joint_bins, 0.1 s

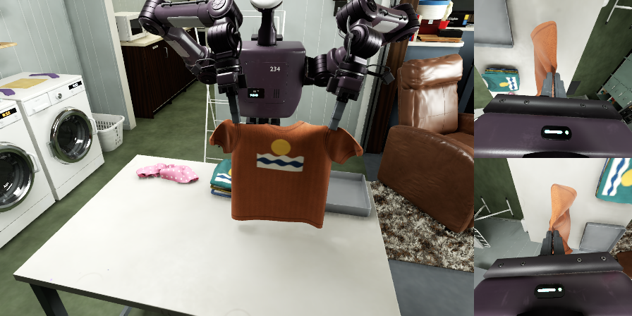R joints 141 28 -112 97 -72 34 75, 514 -67 1184, 27 17 -95, -96 8 -26, 2. L joints 143 39 -120 93 -73 37 -131, 539 187 1183, 24 -24 -94, 96 -8 27, 3. Torso joints 704. Base. Camera 1283 7 1513, -86 -8 -51, -9 100 -1

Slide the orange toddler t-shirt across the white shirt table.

128 128 129 129 128 128 129 8 128 129 128 129 128 128 128 8 128 136 111 122
